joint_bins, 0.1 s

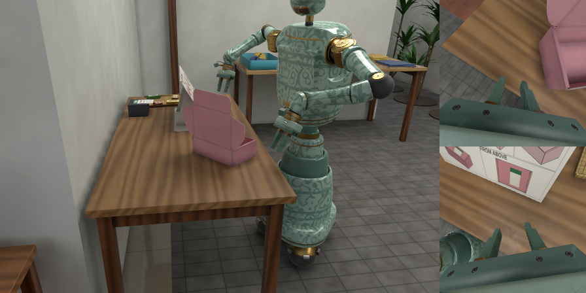R joints 86 122 -108 121 108 -50 -11, 258 -508 118, 36 18 -92, 28 -96 -8, 49. L joints 65 70 -88 125 53 -72 91, 456 307 85, 53 1 -85, 1 -100 -1, 32. Torso joints 324. Base. Camera 1276 1328 641, -44 -81 -40, -88 48 1

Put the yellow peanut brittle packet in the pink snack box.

128 128 128 128 128 128 128 114 128 128 128 128 128 128 128 75 128 124 110 133
